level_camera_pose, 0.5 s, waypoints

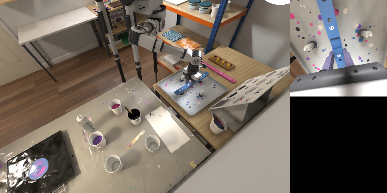R 246 708 628, 0 100 1, 56 0 -83, 29. Base. Camera 774, -7 79 61, 100 9 0
R561677407500600501556500417029 B500500500

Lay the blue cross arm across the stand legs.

R561677407500600501556500417046
